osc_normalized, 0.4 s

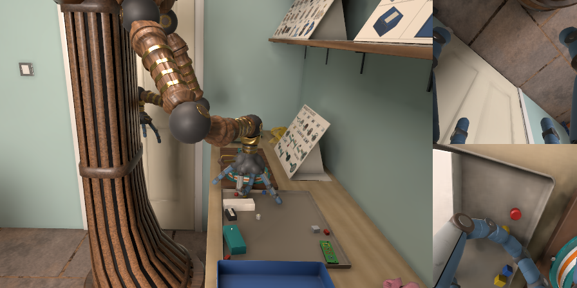R 456 -192 16, -3 1 -100, 50 87 -1, 0, tips 0 -7 162, 141 0 162, 0 8 163, -140 0 163. L -117 519 0, 0 0 -100, 0 -100 0, 195, tips 0 110 179, 110 0 179, 0 -110 179, -110 0 179. Base. Camera 337 -1375 611, 0 95 -31, 100 1 2

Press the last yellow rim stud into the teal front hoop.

[-0.112, -0.041, 0.006, 0.000, 0.000, 0.000, 1.00, 0.000, 0.000, 0.000, 0.000, 0.000, 0.000, 0.000, 0.000, 0.000, 0.000, 0.000, 0.000, 0.000, 0.000, 0.000, 0.000, 0.000, 0.000, -1.00, 0.000, 0.000, 0.000, 0.000, 0.000, 0.000, 0.000, 0.000, 0.000, 0.000, 0.000, 0.000, 0.000, 0.000, 0.000]
